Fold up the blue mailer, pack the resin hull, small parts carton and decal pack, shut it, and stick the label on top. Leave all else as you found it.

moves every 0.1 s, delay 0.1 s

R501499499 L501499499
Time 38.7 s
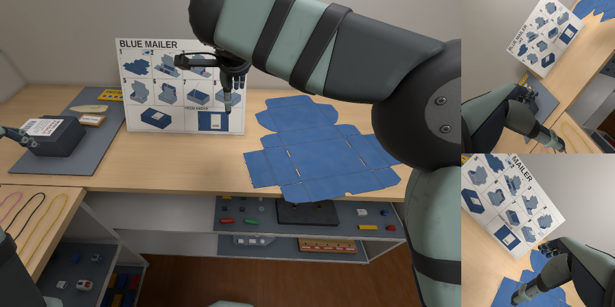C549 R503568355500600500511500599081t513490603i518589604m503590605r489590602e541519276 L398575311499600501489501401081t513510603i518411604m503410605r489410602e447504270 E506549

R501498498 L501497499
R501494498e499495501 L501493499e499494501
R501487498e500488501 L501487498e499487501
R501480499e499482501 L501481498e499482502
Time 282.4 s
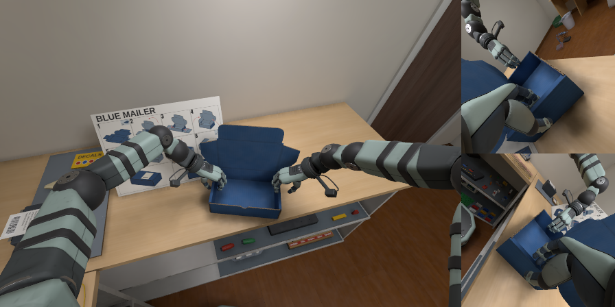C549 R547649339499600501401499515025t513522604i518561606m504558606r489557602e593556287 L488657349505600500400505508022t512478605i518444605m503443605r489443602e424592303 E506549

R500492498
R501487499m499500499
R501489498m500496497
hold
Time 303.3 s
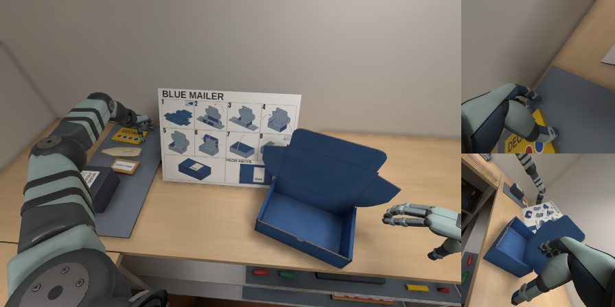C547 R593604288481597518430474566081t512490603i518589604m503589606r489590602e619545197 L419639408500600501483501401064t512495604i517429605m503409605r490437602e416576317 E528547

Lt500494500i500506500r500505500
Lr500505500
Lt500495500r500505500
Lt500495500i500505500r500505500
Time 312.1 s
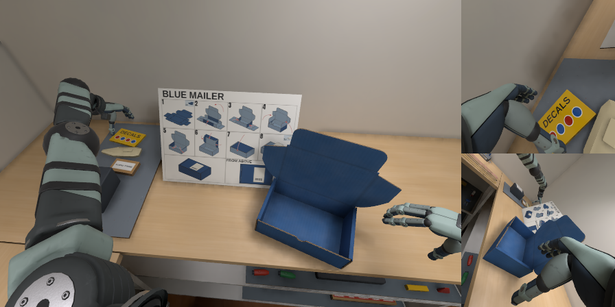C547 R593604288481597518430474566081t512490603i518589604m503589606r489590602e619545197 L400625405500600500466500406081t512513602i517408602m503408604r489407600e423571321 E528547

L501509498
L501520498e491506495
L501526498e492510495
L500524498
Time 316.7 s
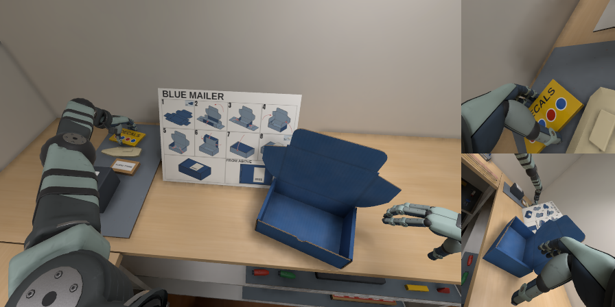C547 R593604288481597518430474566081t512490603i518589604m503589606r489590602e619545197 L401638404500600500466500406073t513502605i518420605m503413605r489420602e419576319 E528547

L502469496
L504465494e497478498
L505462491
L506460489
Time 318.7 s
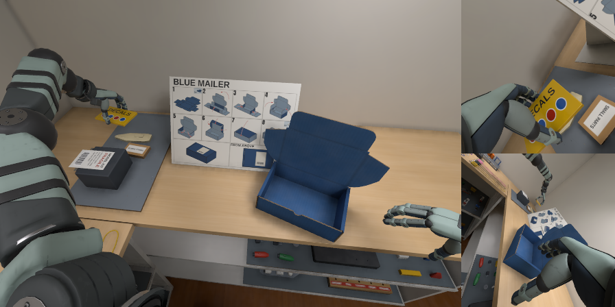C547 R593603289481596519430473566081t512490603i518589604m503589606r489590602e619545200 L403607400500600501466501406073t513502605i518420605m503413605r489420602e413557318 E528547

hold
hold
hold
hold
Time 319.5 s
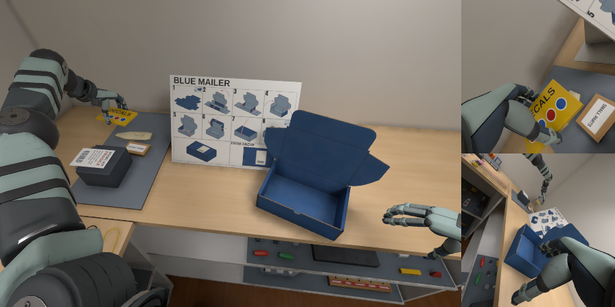C547 R593604288481597518430474566081t512490603i518589604m503589606r489590602e619545197 L403608399500600500466500406073t513502605i518420605m503413605r489420602e414557314 E528547

hold
L513496484500502499500
L526492471500504499500
L532488463501505500500
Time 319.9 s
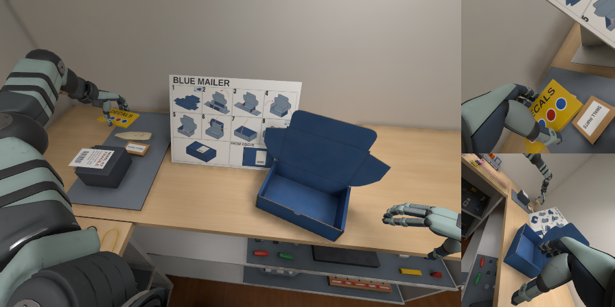C547 R593604288481597518430474566081t512490603i518589604m503589606r489590602e619545196 L406608395500600499464499407073t513502605i518420605m503413605r489420602e410557310 E528547

L536488460500506500500t500487501i499511501r501504501
L540490460500507500500
L543491462500507500500
L545492464499508499500
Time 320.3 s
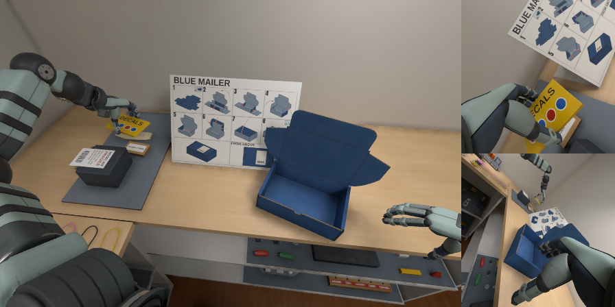C547 R593604288481597518430474566081t512490603i518589604m503589606r489590602e620545197 L421603379499600501457501410073t513503605i517420605m503413605r490420602e397566298 E528547

L546493467499509499500
L549495469499509499500
L551497471499509499500
L552498473499509499500
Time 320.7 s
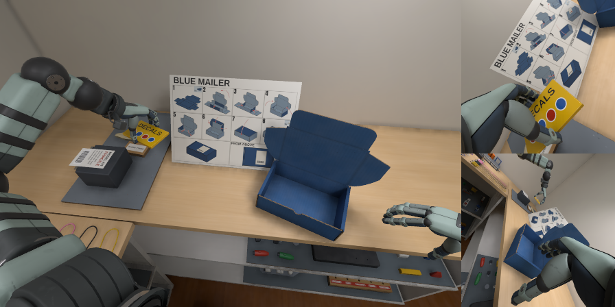C547 R593604288481597518430474566081t512490603i518589604m503589606r489590602e619545197 L441601366500600501446500416073t513503605i517421605m503413605r490420602e394570295 E528547

L552498475499509500500
L552498478499508500500
L553499482500506499500
L553500486500504499500e519477519
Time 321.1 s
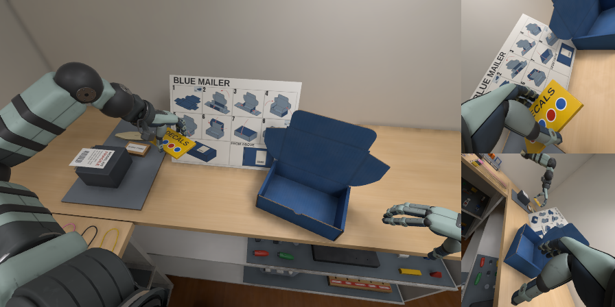C547 R593604288481597518430474566081t512490603i518589604m503589606r489590602e619545197 L463601357499600500437500423073t513503605i517421605m503413605r490420602e397564298 E528547

L554501489e525475523
L555502492
L555502495r500502500
L555503495500499500500
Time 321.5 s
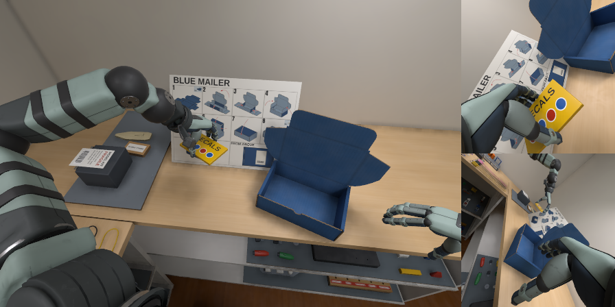C547 R593604288481597518430474566081t512490603i518589604m503589606r489590602e619545197 L486601353500600500434500424073t513503605i517421605m503413605r490420602e407553307 E528547

L554503494500497500500
L554503490500496499500
L553503487501495499500e553484517
L552503483501495500500e557486514
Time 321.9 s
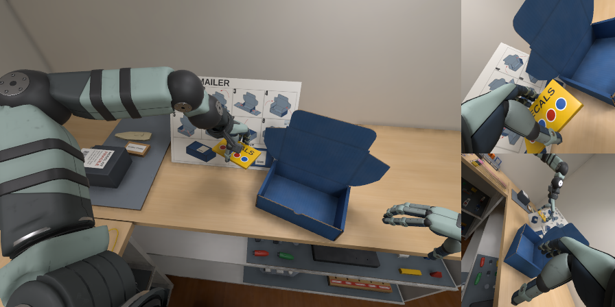C547 R593604288481597518430474566081t512490603i518589604m503589606r489590602e619545197 L509603350500600500438500422073t513503605i517420605m503413605r490420602e426542316 E528547

L552504480500494500500
L551504479500494500500
L550504478501493500500
L549506479501494499500
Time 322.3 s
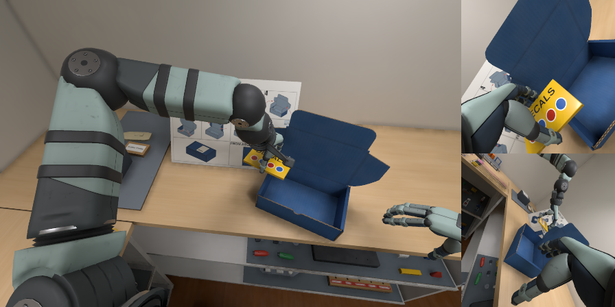C547 R593604288481597518430474566081t512490603i518589604m503589606r489590602e619545197 L532605341499600500445499417073t513503605i517420605m503413605r490420602e452536320 E528547

L545509480500495499500e557504494
L542514482500495500500
L538519484500496500500
L527517488
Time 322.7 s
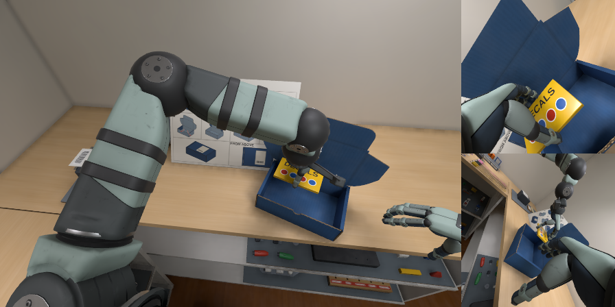C547 R592604288481597518430474566081t512490603i518589604m503589606r489590602e619545197 L551611333500600500452500412073t513503605i517420605m503413605r490420602e476536317 E528547

L512508494501499499500
hold
hold
hold
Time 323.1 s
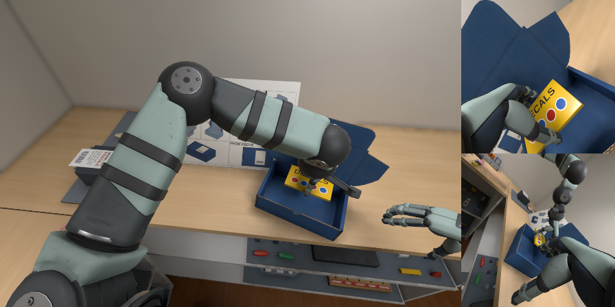C547 R592604288481597518430474566081t512490603i518589604m503589606r489590602e619545197 L557614331500600501453501412073t513503605i517420605m503413605r490420602e485539315 E528547

L499499499
hold
L498500500
hold
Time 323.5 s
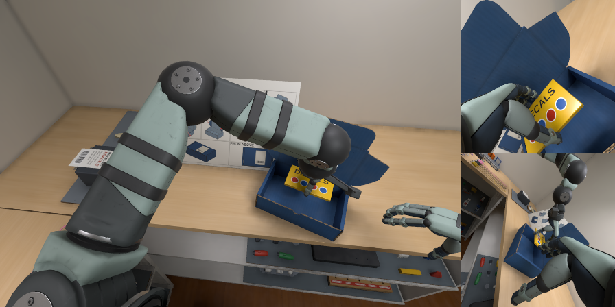C547 R592604288481597518430474566081t512490603i518589604m503589606r489590602e618545197 L557614331500600501453501412073t513503605i517420605m503413605r490420602e485539315 E528547

L497499500
hold
hold
L497513500
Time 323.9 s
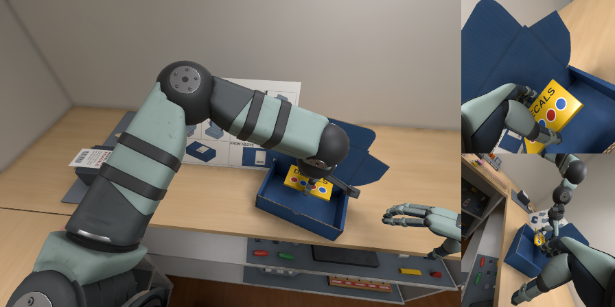C547 R592604288481597518430474566081t512490603i518589604m503589606r489590602e619545197 L556614331500600501453501412073t513503605i517420605m503413605r490420602e485538315 E528547

L495527501
L496535501
L497536501e507524507
L498537500e509526506
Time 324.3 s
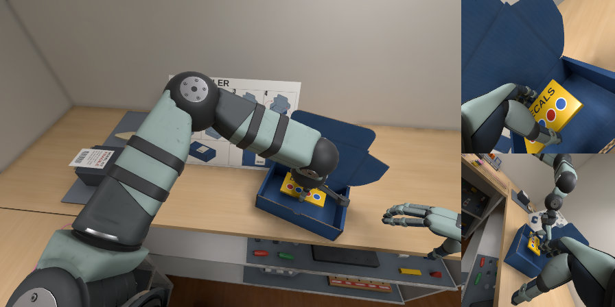C547 R592604288481597518430474566081t512490603i518589604m503589606r489590602e619545197 L556625332500600500453500412073t513503605i517420605m503413605r490420602e486543317 E528547

L498534499500500500500e508524505
L498525499t499487501i501511501r499503501
L498516499
L499507499
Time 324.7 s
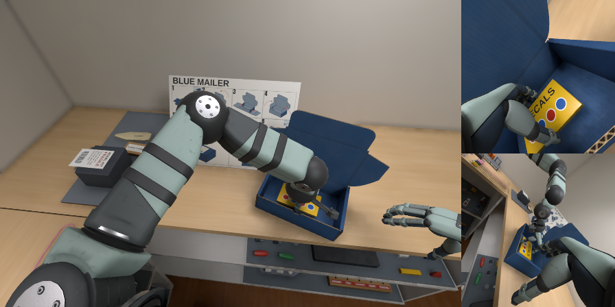C547 R592604288481597518430474566081t512490603i518589604m503589606r489590602e619545197 L555638332500600500453500412073t512503605i518420605m503413605r489420603e489552319 E528547

hold
Lt501487502r500502500
hold
Lt501490501i499508501r500501500
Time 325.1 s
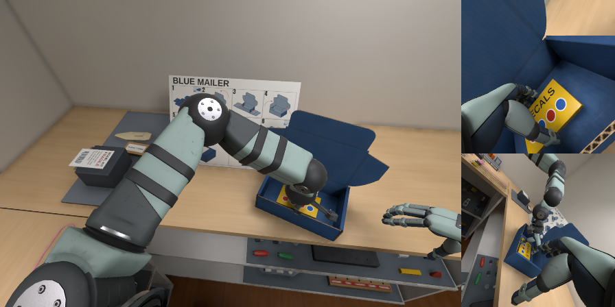C547 R592604288481597518430474566081t512490603i518589604m503589606r489590602e619545197 L555640332500600500453500412073t512503605i519421605m503413605r489420603e489554319 E528547

Lt500497500i500502500
Lt499500500i500499500r500500501
Lt500501500m500499500r500499500
Li500499500m500498500r500499500
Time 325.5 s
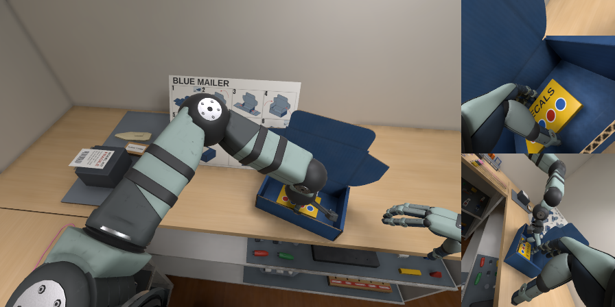C547 R592604288481597518430474566081t512490603i518589604m503589606r489590602e619545197 L555639332500600500453500412076t512505604i518419605m503413605r489419603e489554319 E528547

Lt500501500r500499500
Lt500502500i500497500m500496499r500497500
L499500500t500506498i500495500m500493497r500492499
Lt501506498i500491498m500495497r500492499
